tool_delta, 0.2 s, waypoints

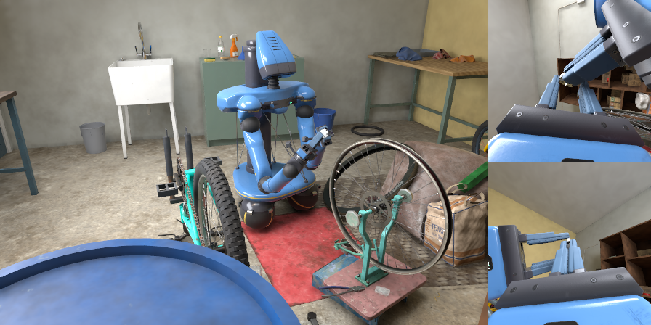R 330 516 1572, 56 -82 -13, -53 -24 -81, 5. L 354 507 1576, -10 -43 -90, 28 85 -44, 38. Base. Camera 1270, -1 38 93, 100 2 0

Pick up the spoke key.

R500500500500500500495 L500500500500500500515 B500500500
